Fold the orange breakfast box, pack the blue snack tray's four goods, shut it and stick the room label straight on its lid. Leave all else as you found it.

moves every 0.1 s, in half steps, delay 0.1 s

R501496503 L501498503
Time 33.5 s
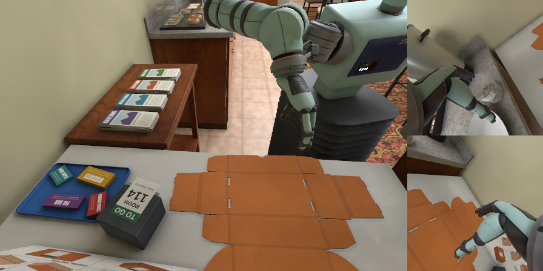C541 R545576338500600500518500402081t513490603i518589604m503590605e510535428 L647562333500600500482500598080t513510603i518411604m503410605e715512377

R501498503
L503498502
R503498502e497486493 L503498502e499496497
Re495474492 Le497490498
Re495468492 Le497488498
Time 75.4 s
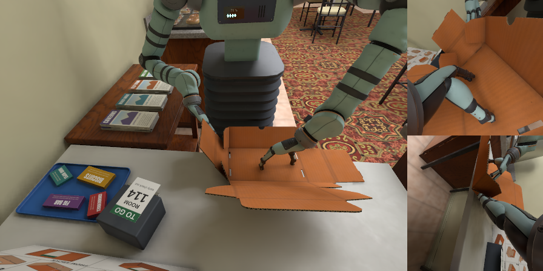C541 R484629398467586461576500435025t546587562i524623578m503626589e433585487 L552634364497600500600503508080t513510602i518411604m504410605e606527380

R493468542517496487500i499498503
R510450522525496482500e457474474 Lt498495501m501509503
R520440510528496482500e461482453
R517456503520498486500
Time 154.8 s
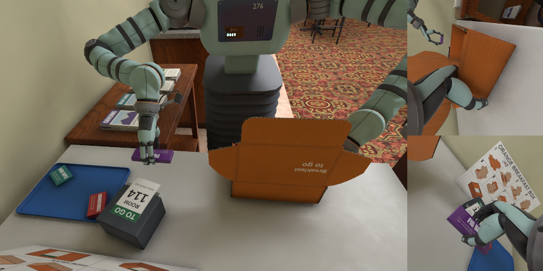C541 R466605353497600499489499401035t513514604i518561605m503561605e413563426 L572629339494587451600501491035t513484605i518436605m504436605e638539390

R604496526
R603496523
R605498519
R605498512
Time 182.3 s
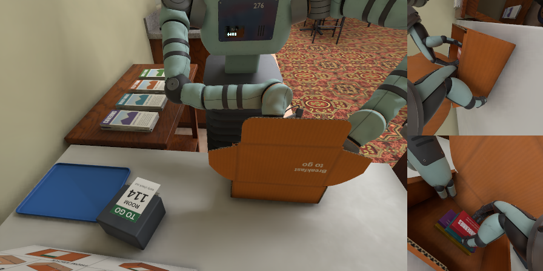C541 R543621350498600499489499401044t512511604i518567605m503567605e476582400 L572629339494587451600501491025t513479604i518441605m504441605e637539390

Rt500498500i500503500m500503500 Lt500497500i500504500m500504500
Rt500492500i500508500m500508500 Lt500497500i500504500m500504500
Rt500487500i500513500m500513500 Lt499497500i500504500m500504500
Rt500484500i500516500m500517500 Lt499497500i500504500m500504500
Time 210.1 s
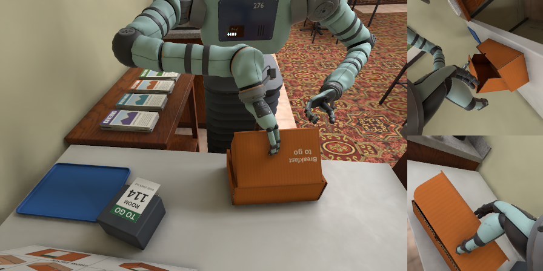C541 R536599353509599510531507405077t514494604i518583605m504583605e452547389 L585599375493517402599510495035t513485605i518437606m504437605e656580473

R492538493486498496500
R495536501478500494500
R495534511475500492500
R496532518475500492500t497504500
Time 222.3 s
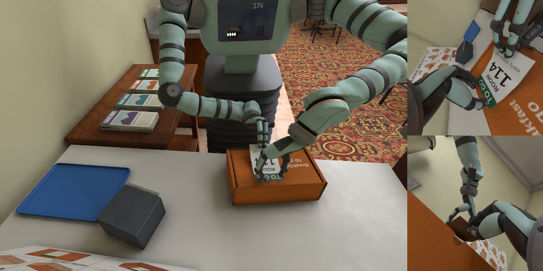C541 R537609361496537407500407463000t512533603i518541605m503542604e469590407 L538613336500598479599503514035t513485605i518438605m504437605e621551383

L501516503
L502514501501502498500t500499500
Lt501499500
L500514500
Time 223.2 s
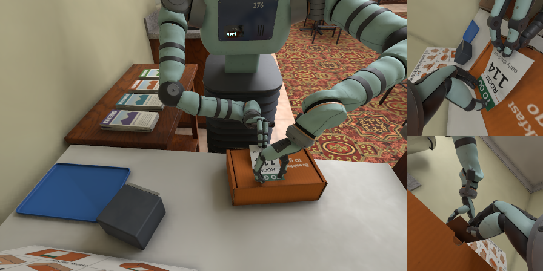C541 R537609361496536407500407463000t512531604i518541605m503543604e469589407 L538614337501598479599502513035t512485604i517438605m504437605e621552383

Rt501498500i500505501m500503500 Lt502497501i501497501
Rt501495500i501510501m500508500
Rt501488500i500516500m500513501
Rt501486500i500514500 Lt502497500
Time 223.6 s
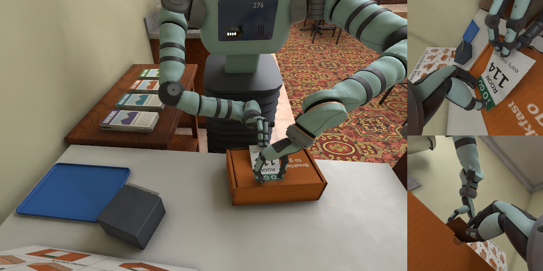C541 R537609361496537407500407463012t512525604i518548606m503551604e469589407 L538614337501598479599502514035t512485605i517437605m504437605e621552383

Rt501488500m500507501
Rt501492499m500503500
Ri500501499 Lt502497500
Rt501498500
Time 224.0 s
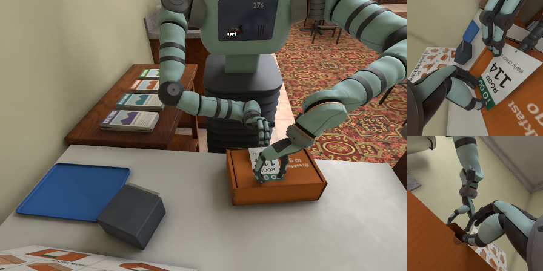C541 R537609361496536407500407464031t513514604i518557606m503558605e469589407 L538614337501598479599502513035t512485605i518437605m504437605e621552383

Rt501499500 L501516505
Rt500500501 L500516512i501497501
L500516516500500500500t503497500
Rt500501501 L499514518
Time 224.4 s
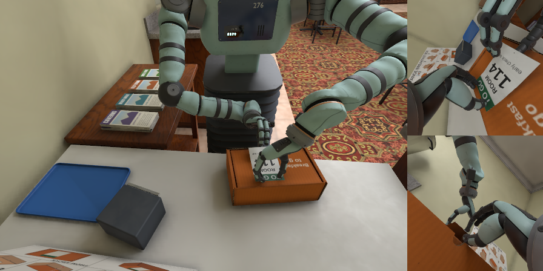C541 R537609361496537407500407463030t513515604i518557605m503558605e469589407 L538614337500598479599503514034t510484605i517437605m504437605e622552383

L499514521t505498500i503497500
Rt501502500 L499516521t506499500
L499516521t506500500
L500514519t507501500i502500501
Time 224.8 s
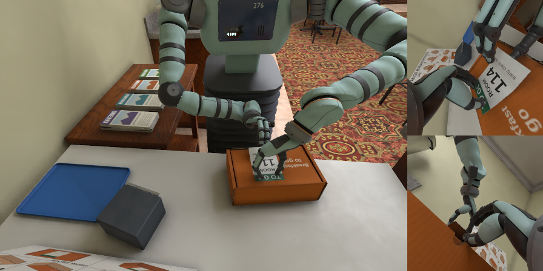C541 R537609361496537407500407463028t513517604i518558605m503558605e469590407 L538614341500598478599503514033t510482604i518435605m504437605e623552384

R499498506t500501500 Lt507502500
R500498512t500501500 Lt507503501
R501496517t500502500 Li502501500
R500496519 Li502501500
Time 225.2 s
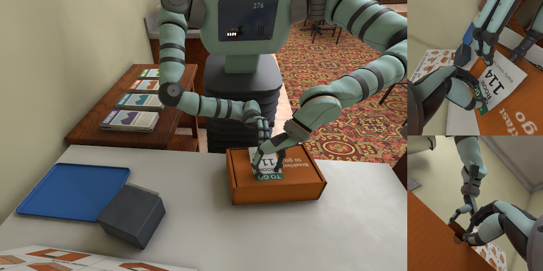C541 R537609363496536407500407464029t513517605i518558605m503558605e469590408 L538614342500598479599503514034t514483604i519435606m504437605e623552384

R499498521 Lt504503500i501501500
R500498516t500502500 Lt503503500i501502500
R500498519t500503500e495514516
R501496526 Lt503503501
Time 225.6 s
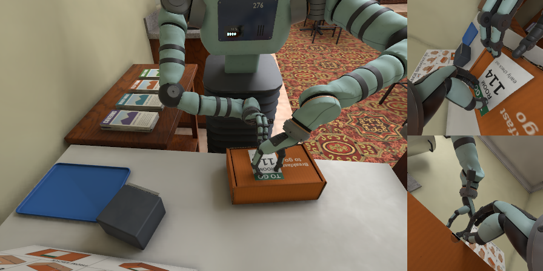C541 R538609367496537407500407463026t513519605i518558605m503558605e468593411 L537614342500598479599503514034t514484604i519436605m504437605e623552384

R500496528 Li500502500
R500496528 Lt502504501
L502516504i500503500
R500498504 Lt502504501
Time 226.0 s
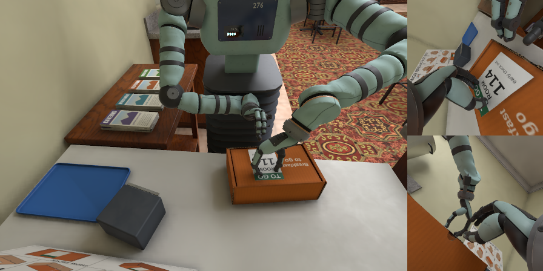C541 R537608372496537407500407463024t513521605i518558605m503558605e468595413 L537614342501598479599502514034t514484604i518436605m504437605e623552384

Lt502504501
hold
Lt502504501
hold
R503498499
Li500503500
hold
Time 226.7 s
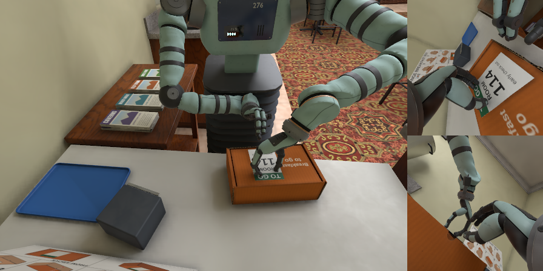C541 R538608372496537407500407463024t513521605i518558605m503558605e468595413 L537614342501598479599502514034t513484605i518437605m504437605e623552384

Lt501505501
hold
R501500498
R489488507 L505514508
R463466522504500500500 L504510516i501502500e507502504
R436458520510498499500 L503508525t503505500e510498503
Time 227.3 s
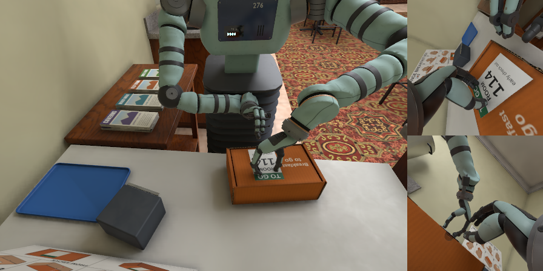C541 R534605374497538408500408462024t513521605i518558605m503558605e463594413 L537614343501598479599502514034t511484605i517438605m504437605e623551384

R414462506512500500500 L502508532t504505500
R401468494513502501500e402456496 L499508532t505503500
R396470491514502499500e398442499 L500508531
R397470489514500499500e398434506 L500508531t505500500i501499500
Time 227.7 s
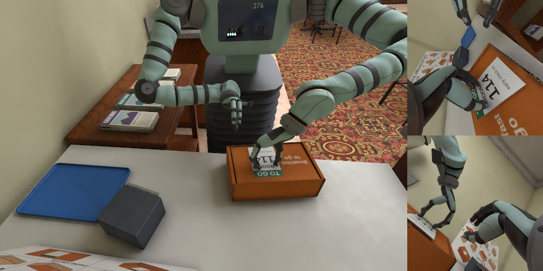C541 R514599374497548412500412452024t513521605i518558605m503558605e442585413 L537614349501598479599502514037t511488605i517440605m504437605e626551385

R397470489514500499500e400426514 L500508531t505499500i501498500
R421476492510502499500e426438514 L500508531t505498500
R464488497504502500500 L500508531i502497500
R493496500 L502508532t506497500
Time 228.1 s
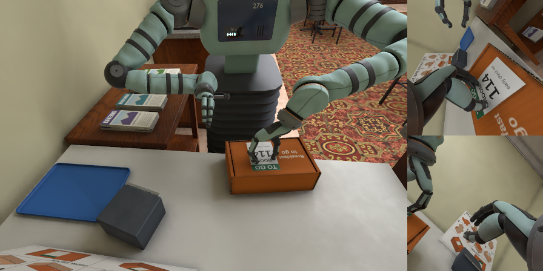C541 R498595372498555417500417445024t513521605i518558605m503558605e427573415 L537614354501598479599502514037t511487604i518438605m504437605e627552386

L503510530
L501510529t506498500i501498501
L500510531
L501510526t506498501
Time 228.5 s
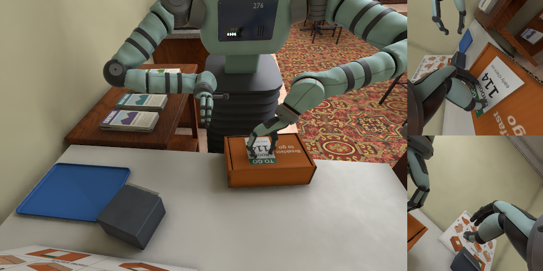C541 R498595372497555417500416445024t513521605i518558605m503558605e427573415 L537614360501598478599502513036t512485604i518436605m504437605e629553387

hold
Lt506499501i500500501
Lt506499500
hold
Li501500500
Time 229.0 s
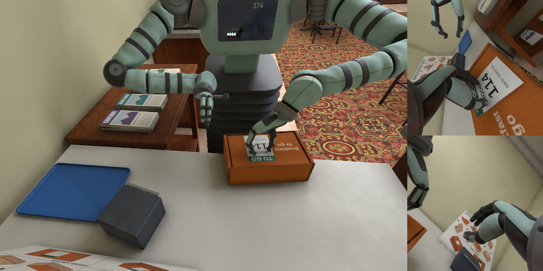C541 R498595372497555416500416445024t513521605i518558605m503558605e427573415 L537614361500598479599502513035t512484605i517436606m504437605e629553387

hold
Rt499494500i500506500m500506500 L509492508t506505500i501495500m500495500
Rt499488500i500512500m500512500 L521458515t506509500i501491500m500492500
Rt500488500i500512500m500512500 L543438517t501509500i500493500
Rt500492500 L572448520t496505500i499497500
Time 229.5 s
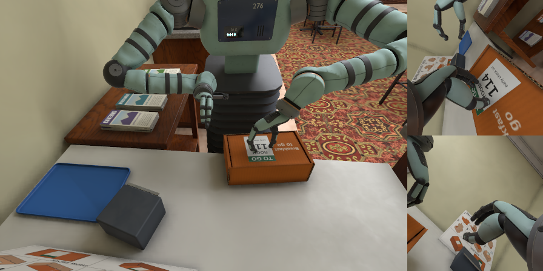C541 R498595372497555417500417445039t512514605i518565605m503566605e427573415 L540608363501598479599502513046t518490605i519430606m504431605e635548389

L589460523t495501500
L596466523
L595468520
L594468519
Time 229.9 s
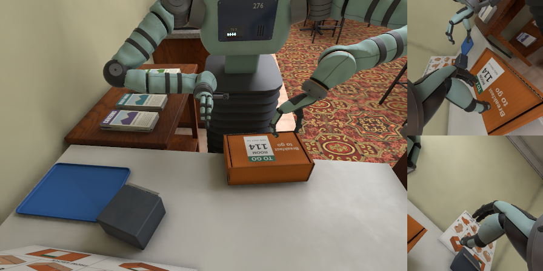C541 R498595372497555416500416445050t513508605i518570605m503571605e427573415 L559600367501598479599502514050t513492605i518429606m504429605e651536402

L592466521
L592466521
L571474518
L534486509
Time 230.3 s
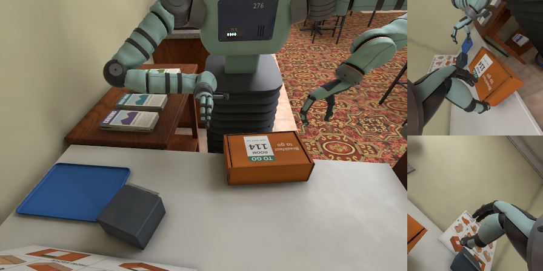C541 R498595372497555416500416445050t513508605i518570605m503571605e427573415 L579593371501598479599502514050t513492605i518429606m504429605e661525419

hold
hold
hold
hold
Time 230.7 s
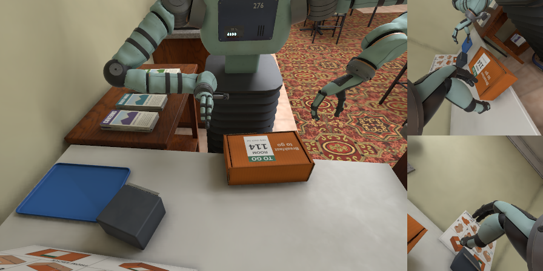C541 R498595372497555417500417445050t513508605i518570605m503571605e427573415 L582593372501598479599502513050t513492605i518429606m504429605e661525420

hold
R499496506 L501498503
L501498503
hold
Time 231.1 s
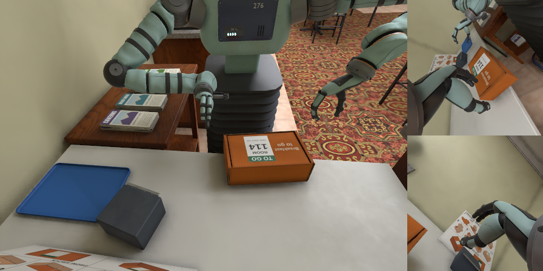C541 R498594373497555417500416445050t513508605i518570605m503571605e427573415 L582593372501598479599502514050t513492605i518429606m504429605e661525420

hold
R510506511503490511500t500497500i500502500m500502500 Lt500497500i500501500m500503500
R521512522505478522500t500492500i500508500m500508500 Lt500495500i500503500m500505500
R524514526505474526500t500487500i500513500m500513500 Lm500505500
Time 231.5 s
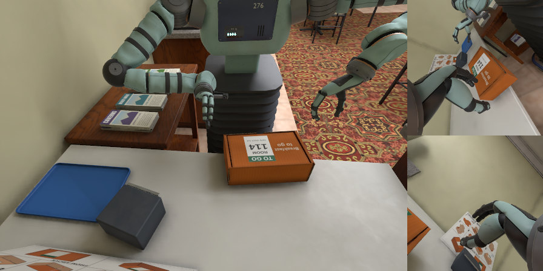C541 R500596375499556417511418444055t513505605i518573605m503573605e427571413 L582593372501598479599502514047t513490605i517430606m504432605e661525420

R524516526505474526500t500484498i500516499m500516500 Lt500495500i500503500m500505500
R525514524506474525500e511464467 Li500504500
R525514524508474526500e514462466 Li500505500
R525516524508474526500t500497500e517464468 Lt500498500i500502500m500501500
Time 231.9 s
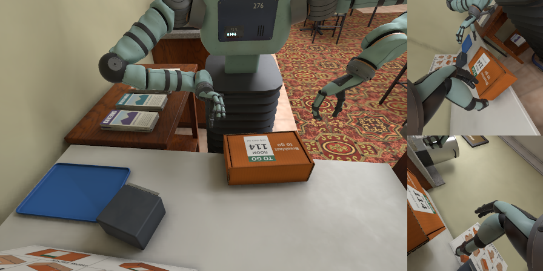C541 R506600380504560420538425446081t512491603i518589604m503589605e429564407 L582593372501598479599502514037t513486605i517434606m504436605e661525420

R524514526508474526500e520464468 Lt500490498i500506499m500504499
R524514526508474526500 Lt499499500i500502500m500501500
R525514524506474525500 Lm500499500
R525514524506474525500 Li500499500
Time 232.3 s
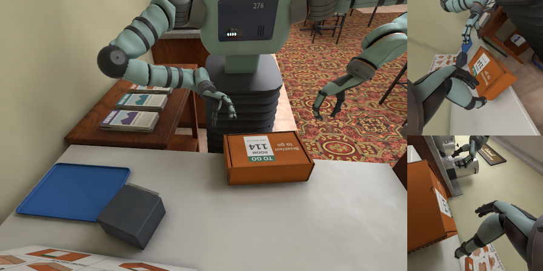C541 R512604386507565424562438453081t512489603i518589604m503589605e434557400 L582593372501598479599502514032t513482604i517438606m504438605e661525420

R524514522508474526500 Lt500502500m500499500
R524512519508474526500e537454466
R522512518508474526500e542450465
R523514516506474525500
